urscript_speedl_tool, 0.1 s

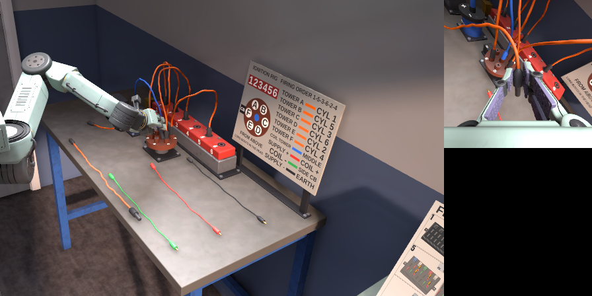R -172 731 1413, 31 50 81, 89 -45 -6, 18. Base. Camera 909, 3 50 87, 100 -7 0

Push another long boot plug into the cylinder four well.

speedl(in_tool([0.049, 0.093, 0.025, -0.48, 0.77, 0.65]), a=5)
rq_move(255)
set_base([0.000, 0.000, 0.00])
